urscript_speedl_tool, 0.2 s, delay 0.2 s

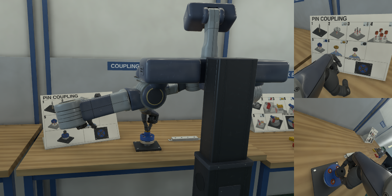R 18 435 1308, 1 100 2, 60 -2 80, 11, tips 4 29 122, 17 66 125, 7 45 63, -10 41 56, -22 42 51. L -298 436 1286, 31 84 45, 83 0 -56, 27, tips 16 -18 106, 16 -76 108, 6 -43 74, -10 -40 66, -22 -39 60. Base. Camera 548, 1 20 98, 100 -3 0

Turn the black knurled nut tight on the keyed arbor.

speedl(in_tool([0.000, 0.000, 0.000, 0.00, 0.00, 0.00]), a=5) # right
rq_move(255) # right
set_thumb([0.002, -0.014, 0.007]) # right
set_index([-0.006, 0.013, 0.010]) # right
set_middle([0.000, 0.000, 0.000]) # right
set_ring([0.000, 0.000, 0.000]) # right
set_little([0.000, 0.000, 0.000]) # right
speedl(in_tool([0.000, 0.000, 0.000, 0.00, 0.00, 0.00]), a=5) # left
rq_move(184) # left
set_thumb([0.000, 0.000, 0.000]) # left
set_index([0.000, 0.000, 0.000]) # left
set_middle([0.000, 0.000, 0.000]) # left
set_ring([0.000, 0.000, 0.000]) # left
set_little([0.000, 0.000, 0.000]) # left
set_base([0.000, 0.000, 0.00])
